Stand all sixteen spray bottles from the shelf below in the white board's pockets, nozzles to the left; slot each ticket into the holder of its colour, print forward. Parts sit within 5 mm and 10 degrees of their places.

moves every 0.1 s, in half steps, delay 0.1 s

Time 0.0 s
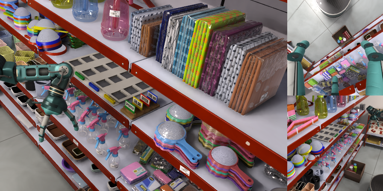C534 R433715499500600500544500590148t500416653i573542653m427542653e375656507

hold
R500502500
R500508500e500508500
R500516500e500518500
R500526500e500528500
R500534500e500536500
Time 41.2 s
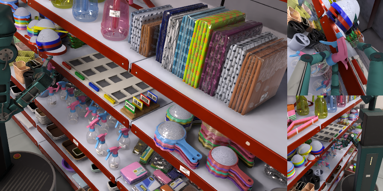C534 R389734654507514599593462499066t500474653i563537652m478512654e355757570

R497392501514466513500
R505388504508472511500
R519388511504482506500
R540398524501494498500
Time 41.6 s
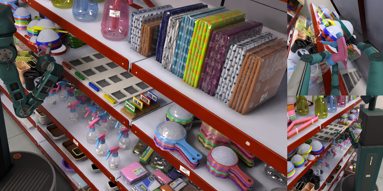C534 R390711655487509599594468515066t500474653i563537652m478512654e380754583

R561414538497506492500
R578438551494512488500
R589462560494516488500
R593482565495518491500
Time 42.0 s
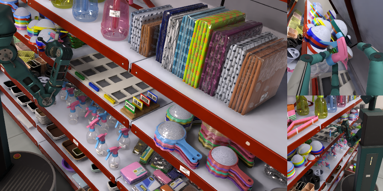C534 R405698665494513599592462511066t500474653i563537652m478512654e401744596

R595492566497518492500
R595496566496518494500
R595498566495518493500
R598498565494520495500
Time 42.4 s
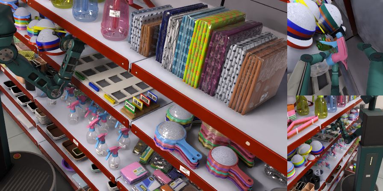C534 R425696678506517598591458501066t500474653i563537652m478512654e409736603

R598498565494520495500
R598500565494520495500
R597502567495520497500
R597506567495520497500
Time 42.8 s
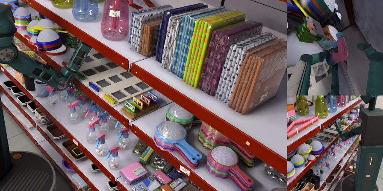C534 R446696692519521596589456492066t500474653i563537652m478512654e415727611

R597512567495522497500
R592514562496520498500
R581516557498518499500
R569518546498516499500
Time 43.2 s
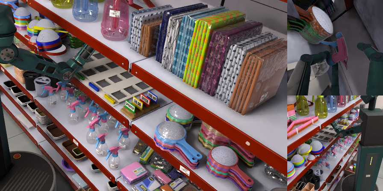C534 R465698705531523592587455481066t500474653i563537652m478512654e420716617

R552518534496514498500
R533514520
R514508509
hold
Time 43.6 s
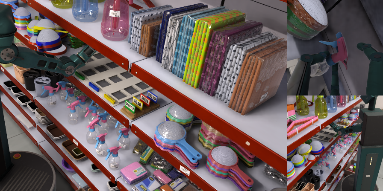C534 R472701710537524590586454477066t500474653i563537652m478512654e421712619

hold
hold
R501512498502506501500
R502520496501512503500
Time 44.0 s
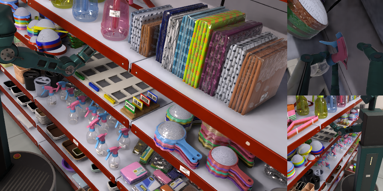C534 R473701710538524589585454475066t500474653i563537652m478512654e420713619

R501526498499512502500
R501524498
R501522498500502500500
R501514498
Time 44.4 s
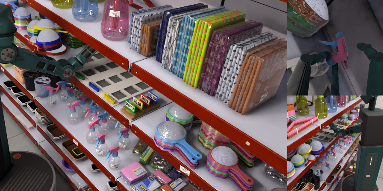C534 R473706709543524587584455471066t500474653i563537652m478512654e418717618

R502508496
R500506496
Rt500501499m508496497
Rm508495497
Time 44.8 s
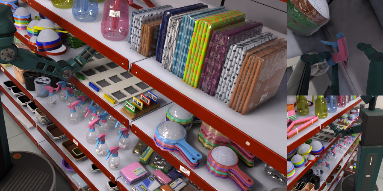C534 R473707709543524587584455471066t500474653i563537652m479512654e418718618

hold
Rt500503498
Rt500494499m496502499
Rt500495498
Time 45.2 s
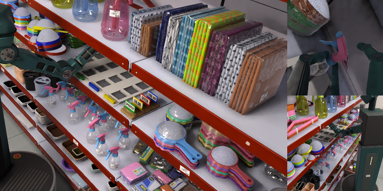C534 R473707709543524587584455471067t500472652i563537652m480512654e418718618

Rt500494499
Rt500491500m495503500
Rt500491501m494503500
Rm494504500
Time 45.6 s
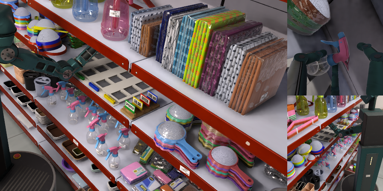C534 R473708709543524587584455471078t500462652i563537652m474515653e418718618

Rt500498501m494503500
Rm495503500
Rm495503499
hold
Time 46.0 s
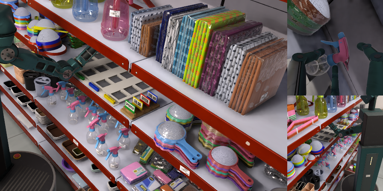C534 R473707709543524587584455471084t500460652i563537652m468519653e418718618

hold
hold
hold
R497492474497498501500
R495482446496496500500
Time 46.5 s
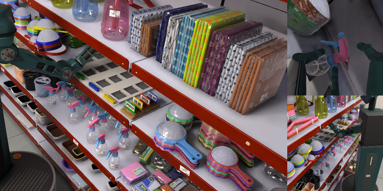C534 R473707709543525587584455471086t500460653i563537652m465520652e418718617

R487478416496496500500
R479480401496496500500
R470492392501498498500
R463504391504500497500
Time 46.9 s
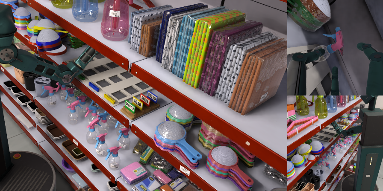C534 R470703691541527587585454475086t500460653i563537652m465520652e419725608

R456516392508502497500
R454518393509504495500
R453522395511506496500
R452522397511506496500
